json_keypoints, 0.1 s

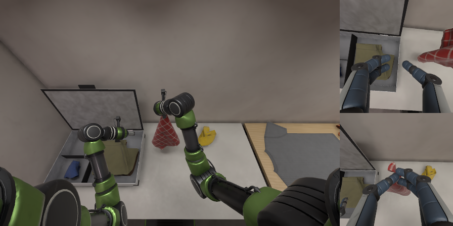R 545 30 509, 61 0 -79, 9 -99 7, 0, tips 0 -2 145, 12 7 147, -12 9 144. L 466 252 382, 47 0 -88, 0 -100 0, 25, tips 0 22 145, 12 -21 146, -12 -21 146. Base. Head 0 52. Camera 108 1 1036, 62 0 -79, 0 -100 0
{"right": {"points": [472.1, 30.3, 604.1, 544.3, 40.1, 508.2, 546.0, 20.2, 509.6], "thumb": [0.0, -2.5, 144.7], "index": [11.5, 7.0, 147.4], "middle": [-11.5, 9.3, 144.3]}, "left": {"points": [409.4, 252.0, 488.5, 465.7, 229.6, 382.4, 465.6, 275.0, 382.5], "thumb": [0.0, 21.6, 145.1], "index": [11.5, -20.7, 146.5], "middle": [-11.5, -21.2, 146.4]}, "base": [0.0, 0.0, 0.000], "head": [0.002, 0.906]}

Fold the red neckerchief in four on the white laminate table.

{"right": {"points": [510.3, 35.9, 576.5, 580.1, 46.1, 478.9, 583.0, 26.2, 481.0], "thumb": [0.0, 11.4, 137.5], "index": [11.5, -7.4, 141.3], "middle": [-11.5, 4.1, 142.3]}, "left": {"points": [410.0, 248.9, 482.7, 466.1, 226.5, 376.6, 466.0, 271.8, 376.6], "index": [11.5, -20.6, 146.4], "middle": [-11.5, -21.3, 146.4]}, "base": [0.1, 0.1, 0.000]}
